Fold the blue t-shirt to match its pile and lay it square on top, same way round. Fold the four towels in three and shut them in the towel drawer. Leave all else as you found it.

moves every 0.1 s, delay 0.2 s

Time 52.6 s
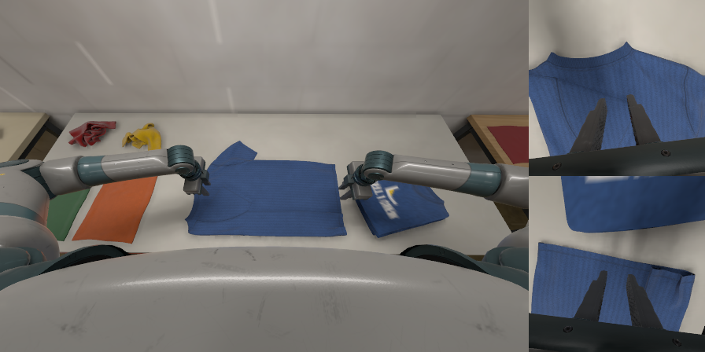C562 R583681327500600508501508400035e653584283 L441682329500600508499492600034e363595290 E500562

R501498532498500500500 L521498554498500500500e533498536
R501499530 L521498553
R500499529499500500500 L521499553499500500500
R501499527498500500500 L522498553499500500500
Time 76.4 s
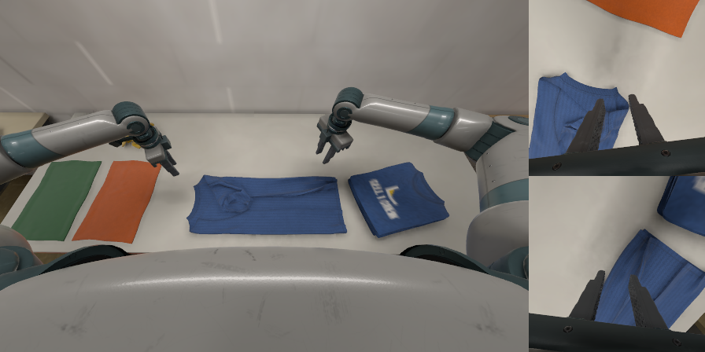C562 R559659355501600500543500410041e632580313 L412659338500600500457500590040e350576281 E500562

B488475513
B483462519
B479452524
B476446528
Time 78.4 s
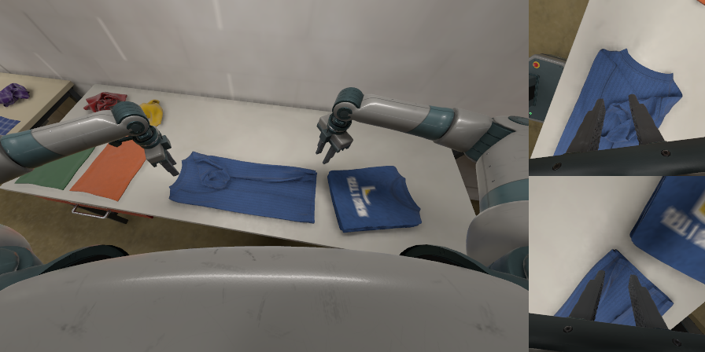C562 R559659355501600500543500410041e631580313 L412659338500600500457500590040e350576281 E500562

hold
hold
L504499498
R500500499500499500500 L507500497500499500500
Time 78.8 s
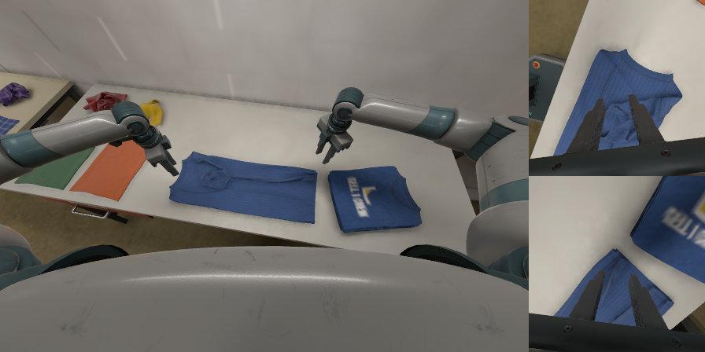C562 R559659355501600500543500410041e632580312 L412659338500600500457500590040e350576281 E500562

R499501500500497500500 L513501495500497500500
R499503500500496500500 L519502493500496500500
R499504500500494500500 L528503491500494500500
R500505500500493500500 L536505489500493500500
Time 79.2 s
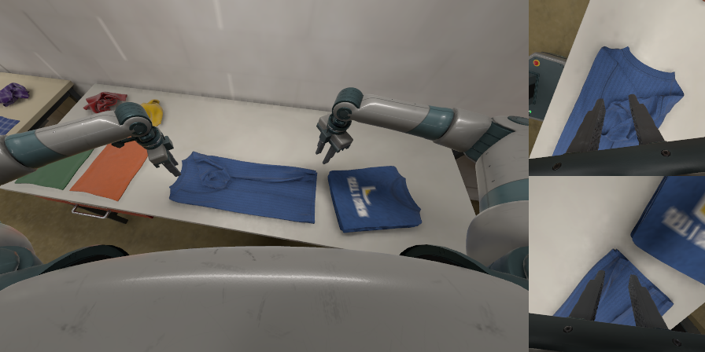C562 R559659355501600500545500411041e632580313 L415659338500600500455500589040e351577282 E500562

R500506500500491500500 L545506487500491500500
R499507500500489500500 L551507484500489500500
R499507500500488500500 L555507483500488500500
R498507501500488500500 L557507482500488500500
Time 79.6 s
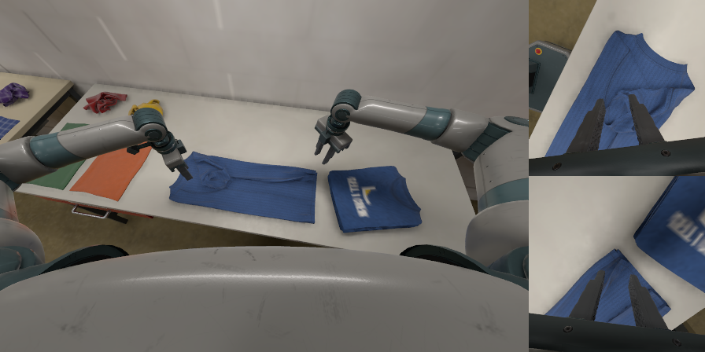C562 R559662356501600500554500416041e631581313 L429662334500600500446500584040e357584289 E500562

R498507501500488500500 L559508482500488500500
R498508501500488500500 L559508482500488500500e542529528
R499508500500488500500 L559508482500488500500e545529527
R499508500500488500500 L559507482500488500500e547529525
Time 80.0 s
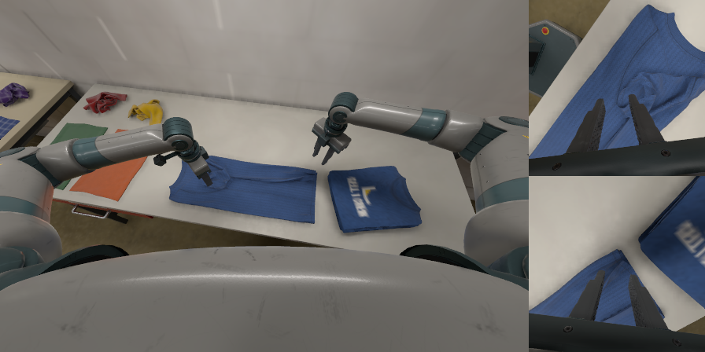C562 R558664356501600500564500423041e630582314 L446664329500600500436500577040e366592296 E500562

R499508500500488500500 L559508482500488500500
R498508501501488501500 L559508482500488500500
R498507501501488501500 L558508482500488500500
R498507501500488500500 L558507482500488499500
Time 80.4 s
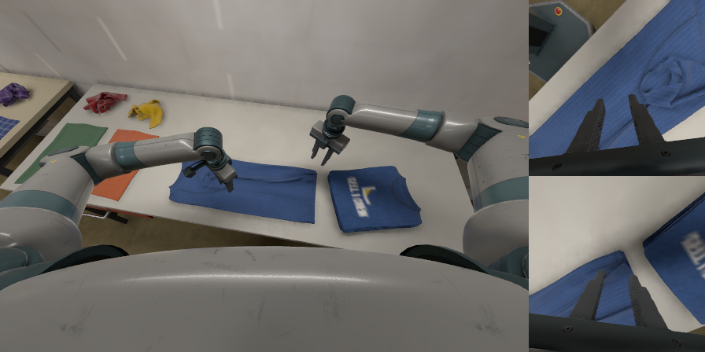C562 R557667357501600500574499433041e629582314 L466667324500600500426500567040e381602305 E500562

R498507501500488500500 L558507482500488499500
R497508501500488500500 L558508482500488499500e557523509
R497508501500488500500 L558508482500488500500e558512515
R497508501500488500500 L558508482501488500500e558508514
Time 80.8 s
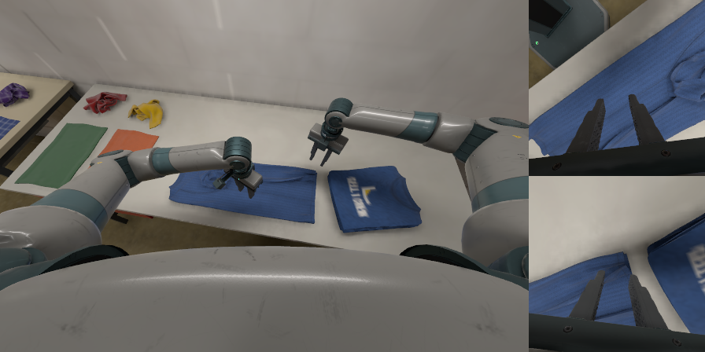C562 R557670357500600500583500444041e628583314 L486670319500600500417500555040e400612310 E500562

R498507501500488500500 L558507482501488500500e558503515
R498507501500488500500 L558508482500488499500e558502512
R498507500501487500500 L557507482500488499500e558505506
R497507500501488500500 L556507482500488499500e557509498
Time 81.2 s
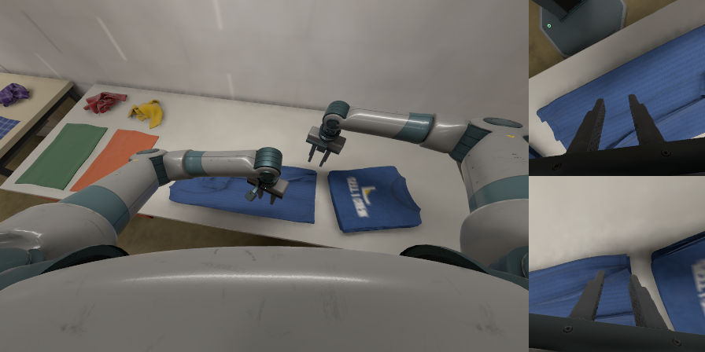C562 R556673358500600500590500457041e626584315 L506673313499600500410499543040e419616314 E500562

R497507500500488500500 L554507483500489499500
R497506500500489500500 L550507484500489499500
R497506501500490500500 L545506486501490500500
R498505501500492500500 L540505487501491500500
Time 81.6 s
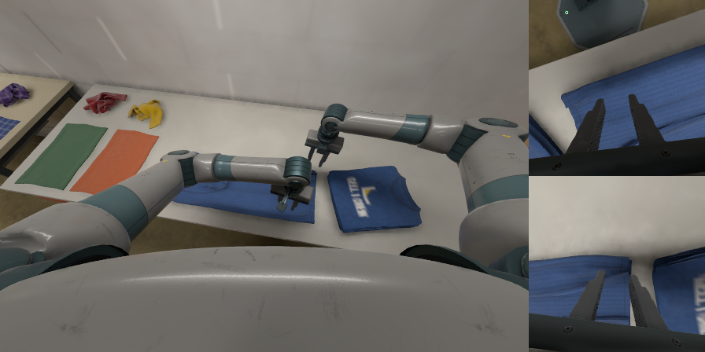C562 R555676358500600500595500470041e625585316 L525676308500600500405500530040e439619315 E500562

R498504500500493500500 L535504488501493499500
R498503500500494500500 L530503490500494499500
R498502499500495500500 L524502492500495499500
R498502500500496500500 L519502493500496499500
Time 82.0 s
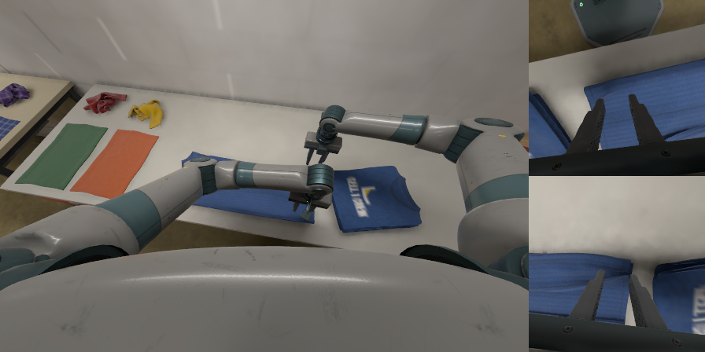C562 R555678359500600500598500480041e624585316 L538678304499600500402499520040e454622311 E500562

R499501499500497500500 L513501495
L508501496500498500500
R499499499
hold
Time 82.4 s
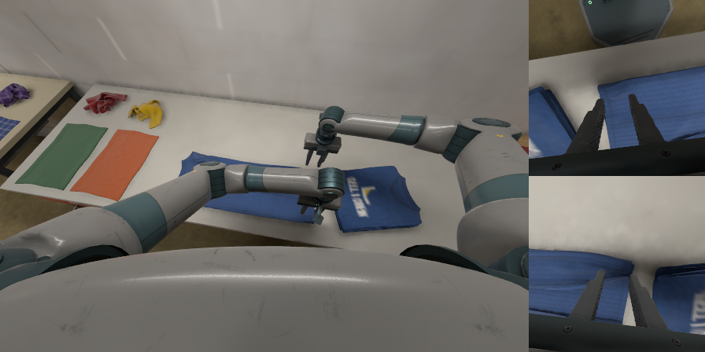C562 R554679359500600500599500484041e623586317 L545679303500600500401500516040e461623309 E500562

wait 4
R498499499 L498499499
hold
hold
hold
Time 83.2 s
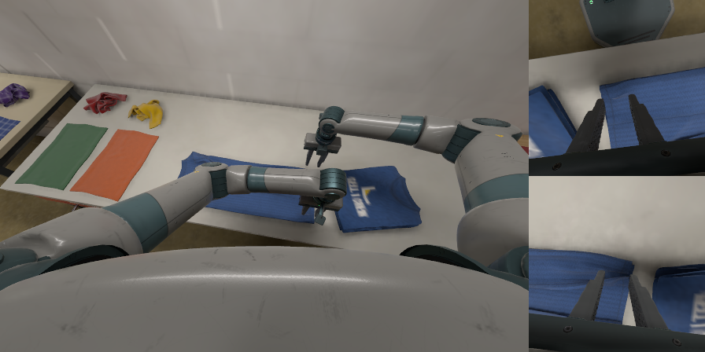C562 R554679359500600500599500485041e623586317 L545679302499600500401499515040e462623308 E500562

R499498499
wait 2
R501504498 L501504499
R504511497 L503511499
R507521495501500499500 L506521499501500499500e503503497
R508527495 L507528499
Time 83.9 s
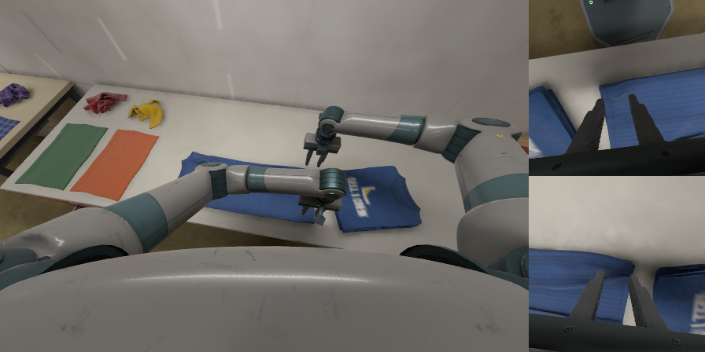C562 R554679359500600500599500485041e623586317 L545679302499600500401499515040e462623308 E500562

R506532495 L505532500
R503533496 L503532499
R501529498 L501529500
R500524499 L500525499
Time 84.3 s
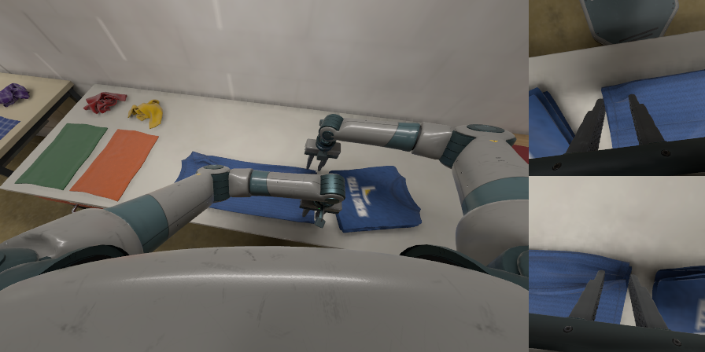C562 R557687358500600500599500485041e623589315 L548688302500600500401500515040e463625306 E500562

R499517499 L499518499
R499512499 L499511499
L499505500
R499501499500500500497
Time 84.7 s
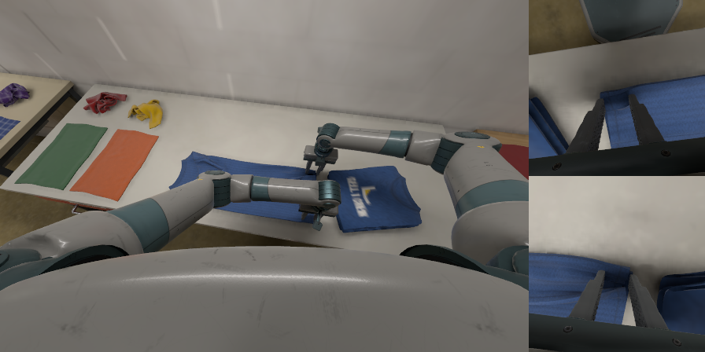C562 R557697358500600500599500485041e621594314 L548697302500600500401500515040e463628303 E500562

hold
R499499499
hold
hold
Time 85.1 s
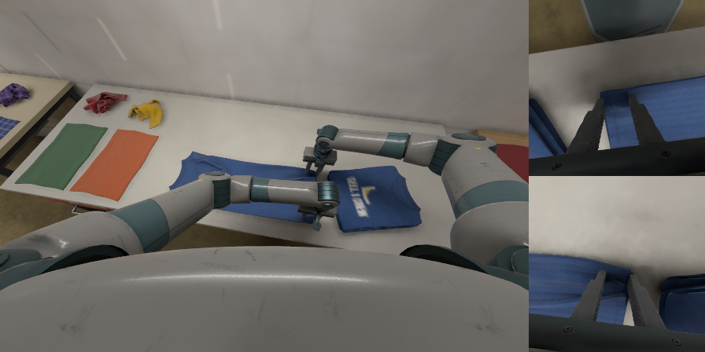C562 R557698358500600500599500485038e620595314 L548698303500600501401500515040e463628303 E500562

hold
R500499499500500500503
hold
R500499499500500500497
R499499499
hold
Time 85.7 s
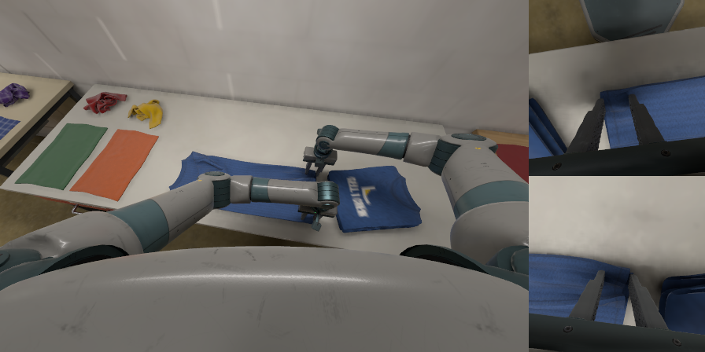C562 R557698358500600500599500485041e621595314 L548698303500600501401500515040e463628303 E500562

hold
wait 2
R499500499501500500503 L499501499
R499501499
R499502499 L499502499
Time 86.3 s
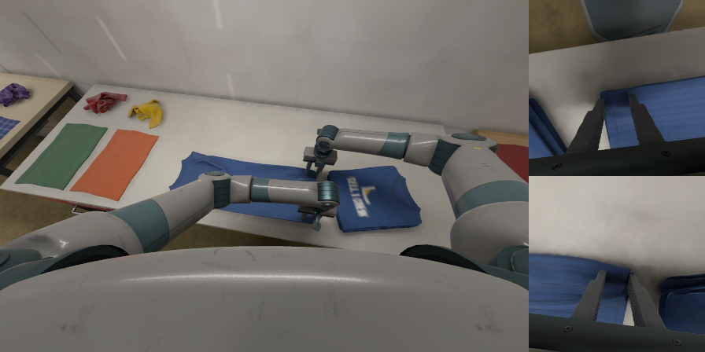C562 R557698358500600500599500485038e621595314 L548698303500600501401500515040e463628303 E500562

R499502499500500499497 L499502499
hold
hold
L499500499
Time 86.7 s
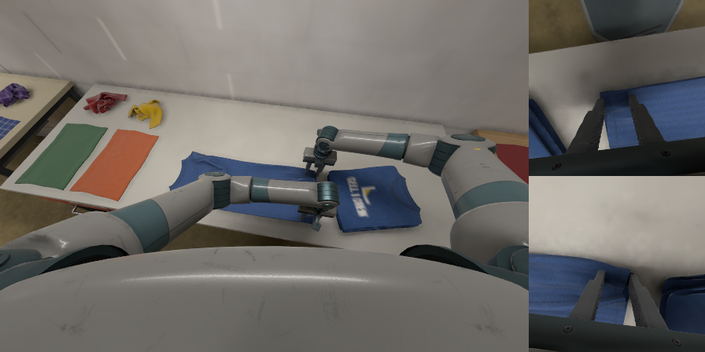C562 R557699358500600501599500485038e620595314 L548699303500600501401500515040e463628303 E500562

R499500499 L499501499
R499501499
L499501499
R499500499500500500503 L499501499
R499500499
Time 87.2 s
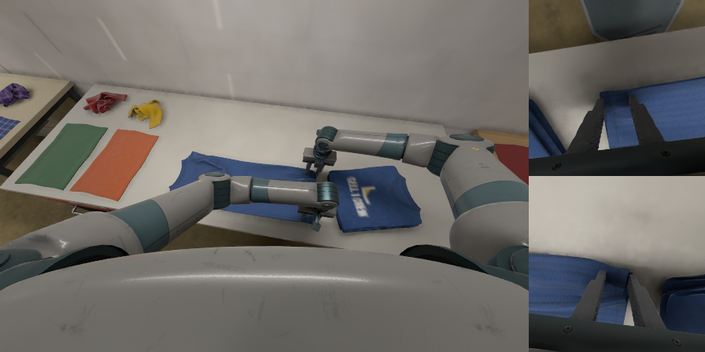C562 R557700358501600501599499485038e620596314 L548700303500600501401500515040e463628303 E500562

R499500499500500500497 L499501499
R499501499 L499502499
hold
hold
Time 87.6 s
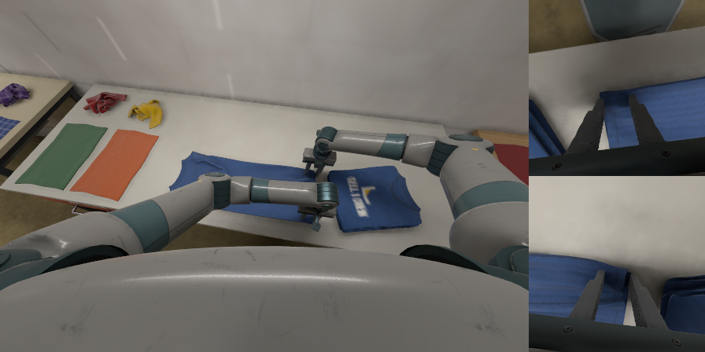C562 R557700358501600501599500485038e620596314 L548700303500600501401500515040e463628303 E500562

R500500499
R500501499500500500497 L499501499500501500494
hold
hold
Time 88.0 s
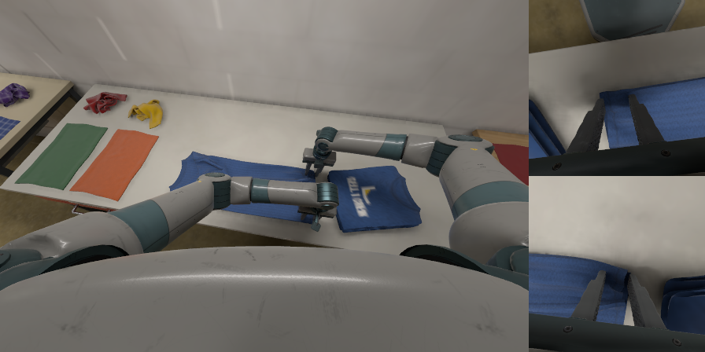C562 R557700358500600501599500485035e620596314 L548700303500600501401500515040e463629303 E500562

R500501499 L499502499500500500500
R500501499500500500495 L499502499500500500496
hold
R500501499500500500496 L499501499500500500495
hold
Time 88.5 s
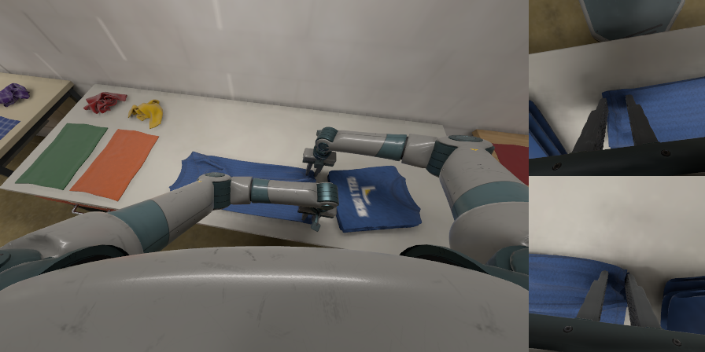C562 R557701358500600501599500485030e620596314 L549700303501600501401500516030e463629303 E500562

R500501499500500499495 L498502499500500500495
hold
R500502499500500499495 L498502499500500500495
hold
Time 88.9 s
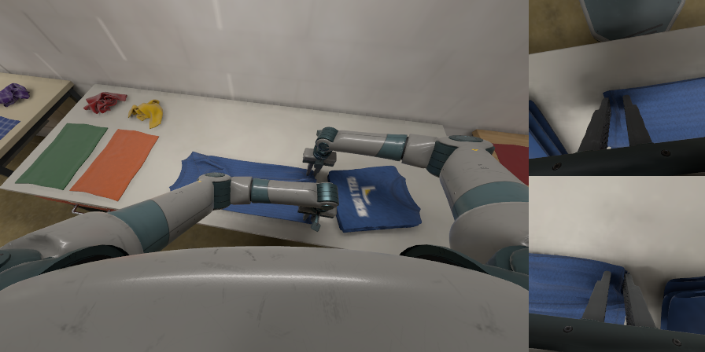C562 R557701358500600501599500485022e620596314 L549700303501600501401501516022e463629303 E500562

R501501499500500500495 L499501499500500501495
hold
R501502499500500499493 L499502499500500500493
R500502499500500499493 L498502499500500500493
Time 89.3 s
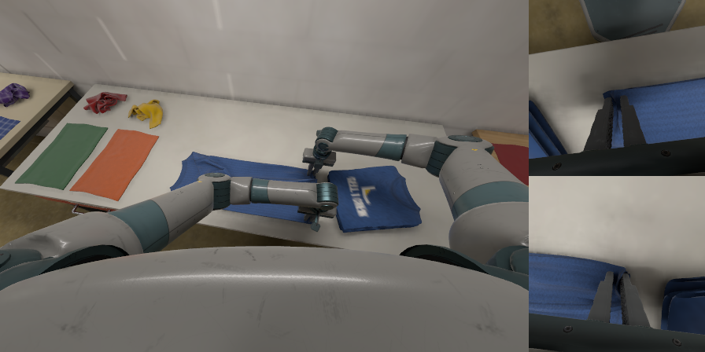C562 R557701358500600501599500485013e620596314 L549700303501600501401501516013e463629303 E500562

L498502499
R500501499
hold
R500501498500500500490
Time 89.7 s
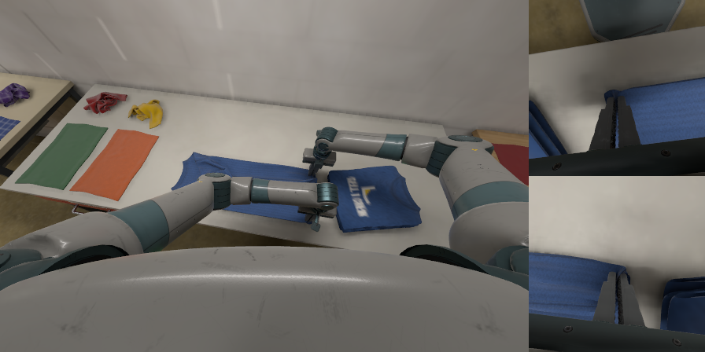C562 R557701358500600501599500485006e620596314 L549700303501600501401500515005e463629303 E500562

R500502499
hold
R500501499
hold
hold
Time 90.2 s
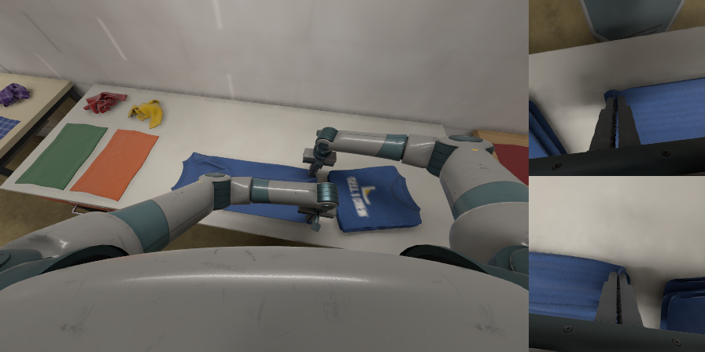C562 R557701358500600501599500485003e620596314 L549700303501600501401500515005e463629303 E500562

hold
hold
hold
R500502499
hold
hold
R500501499
hold
hold
hold
hold
hold
hold
hold
R500502499
hold
hold
R500501498
hold
hold
R500502499
hold
hold
R500501499
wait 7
R500502499
hold
hold
R500501499
hold
hold
hold
hold
hold
R500502499
hold
hold
R500501498
hold
hold
hold
R500500499 L498500499
R499497499499501499500 L498498499
R499493499 L498494499
R497488500 L497489499499500499500
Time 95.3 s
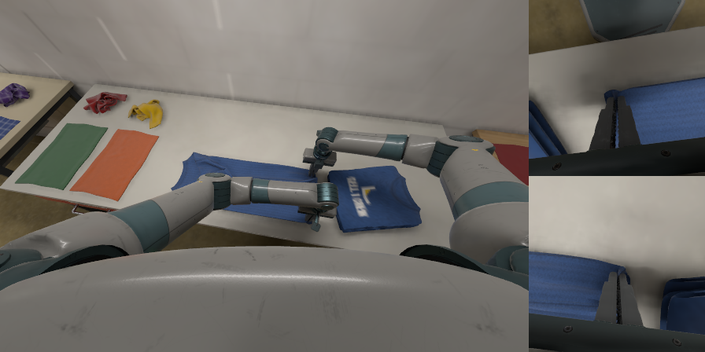C562 R557700358500600501599500485003e620596314 L549700303500600501401500515005e463629303 E500562

R496482500500500498500 L496482499
R494476501499500498500 L495477500499500498500
R492471501499500497500 L493472500
R490467502499500497500 L491468500499500498500
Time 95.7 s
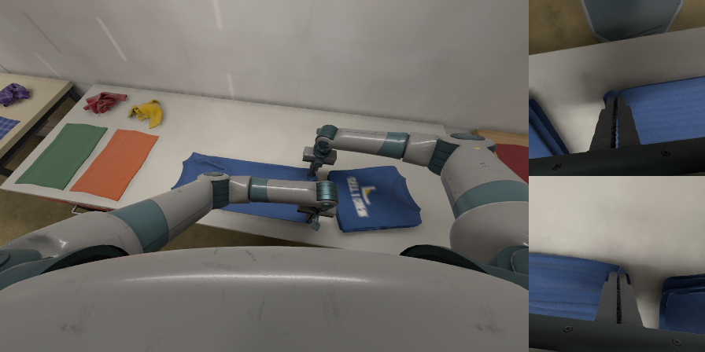C562 R557697358501600500599499485003e620595314 L548697302501600500401501515005e462628303 E500562

R488465501499500497500 L488465501499500498500
R486463502499500497500 L486463501499500497500e484491514
R484463502499500497500 L485463501500500497500e483490514
R482463503499500496500 L483463502500500497500
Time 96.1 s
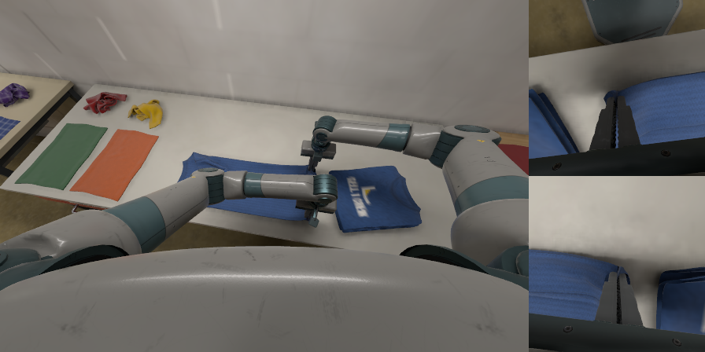C562 R554687358504600499599496485003e619590317 L545687303504600499401504515005e458627306 E500562

R481464502 L481464502499500497500
R480464503499500496500 L479465503499500497500e479484518
R478465503 L478466503499500497500e477478524
R477466503499500496500 L477467503499500497500e475476524
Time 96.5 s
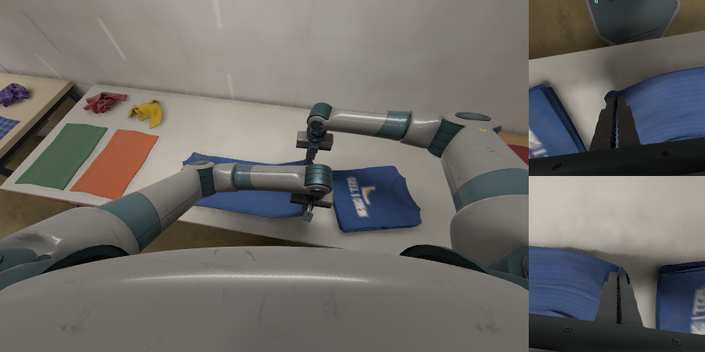C562 R549675359508600498599492485003e616585322 L540675304508600499401508515005e452624310 E500562

R474468503500500496500 L475469503499500497500e472472525
R473470503500500496500 L473470503499500497500e470472522
R472472504500500496500 L472472503499500497500e469477517
R472475504499500497500 L472475503499500497500
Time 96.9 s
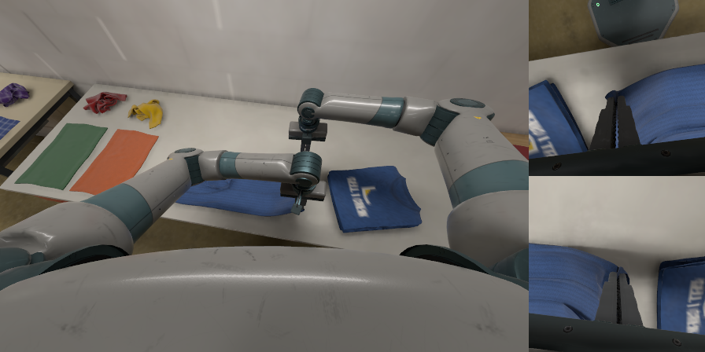C562 R541664360511599498598488485003e609581328 L533664305511599498402512515005e443616317 E500562

R474478504499500497500 L474479503
R477482503499500497500 L476482503499500498500
R480486502 L481486502
R484489502500500498500 L484489501499500499500
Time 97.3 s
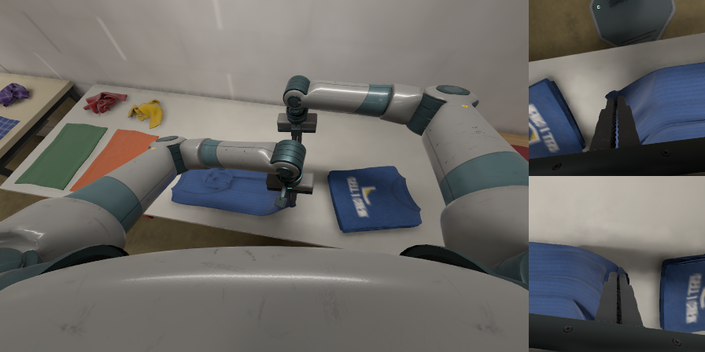C562 R532656362515599497598485485003e600577333 L524655306515599498402515515005e433610322 E500562

R489492500 L489493500
R493494500 L492495500
hold
hold
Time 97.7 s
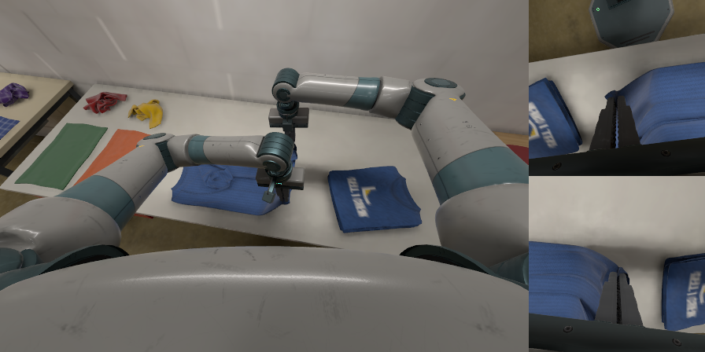C562 R527652363518598496597482485003e594575336 L518651307517599497403517515005e427608322 E500562

R499499499
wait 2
L500499499500500499500
hold
B500502500
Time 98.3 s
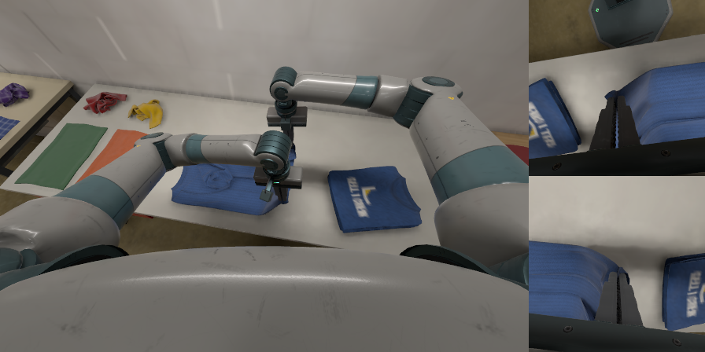C562 R526651363518598496597482485003e593575336 L517651307516599497403517515005e426608322 E500562

B502509500
B504520499
B505531499
B507541499
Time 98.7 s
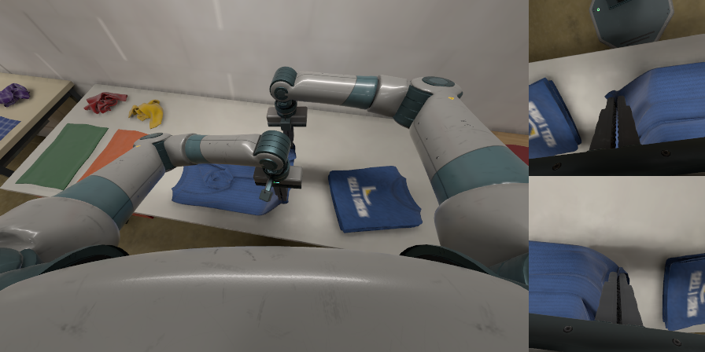C562 R525651363517598496597482485003e592575337 L517651307517599497403517515005e424608322 E500562

B509549499
B510556499
B510561499
B511565499
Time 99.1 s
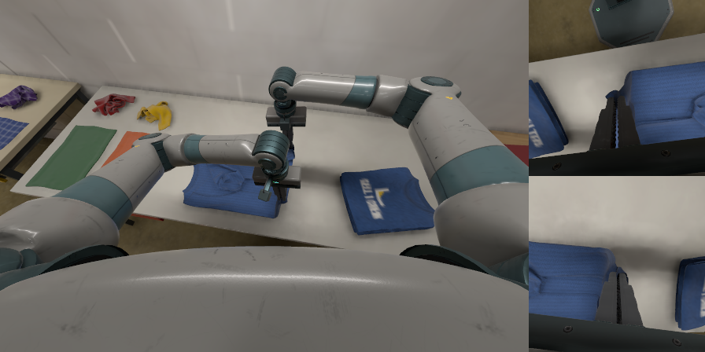C562 R525651363517598496597482485003e592575337 L516651307517598497403517515005e424608322 E500562

B512567498
B512567498
B512565499
B511562499
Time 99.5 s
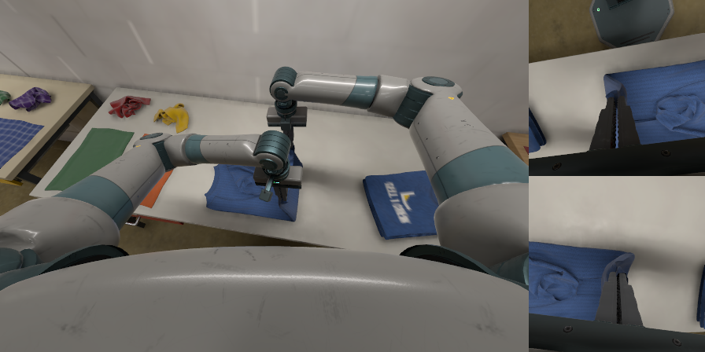C562 R525651363517598496597482485003e593575336 L517651307517598497403517515005e425608322 E500562

L500499498 B510557499
B509550499
B507542499
B506533499
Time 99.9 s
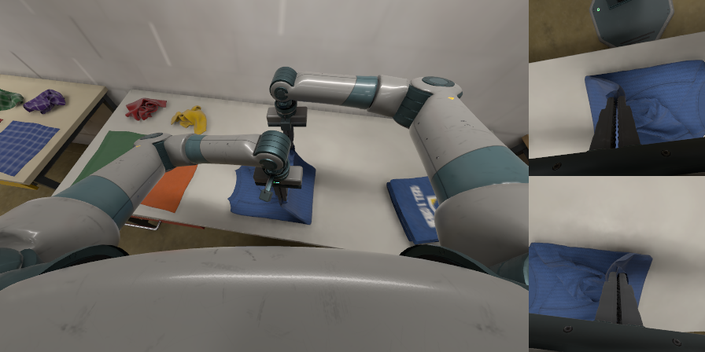C562 R526651363518598496597482485003e594575336 L518651307518598497403518515005e427608322 E500562

B504523500
B502512500
hold
hold
